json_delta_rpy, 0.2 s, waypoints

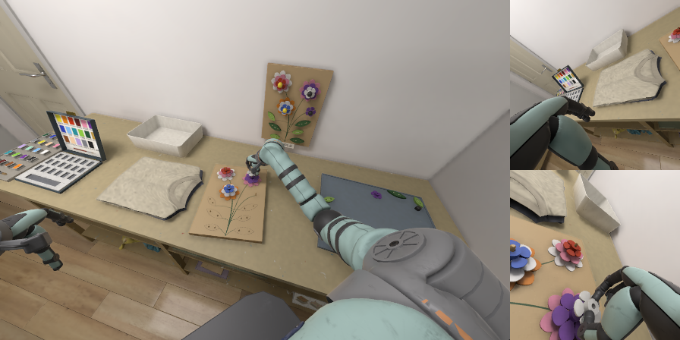R 569 -318 68, 0 0 -100, 100 7 0, 8, tips 14 23 91, 16 49 92, 6 38 54. L 419 206 253, 0 0 -100, -100 0 0, 81, tips 13 10 103, 18 -89 104, 3 -90 105. Base. Head -30 40. Camera 115 -43 606, 60 -38 -70, -50 -87 5

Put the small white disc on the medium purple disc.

{"right": {"position": {"x": 1.4, "y": 0.0, "z": -2.4}, "rotation": {"roll": 0.1, "pitch": -0.4, "yaw": -0.5}, "grip": 0.05, "thumb": {"thumb_x": -0.7, "thumb_y": 1.7, "thumb_z": -0.8}, "index": {"index_x": 0.2, "index_y": -4.2, "index_z": -1.7}, "middle": {"middle_x": 0.0, "middle_y": -1.0, "middle_z": 0.8}}, "left": {"position": {"x": 0.5, "y": -0.1, "z": -0.2}}, "base": {"forward": 0.1, "left": 0.2, "turn_left": 0.1}, "head": {"pan": 0.2, "tilt": 0.0}}
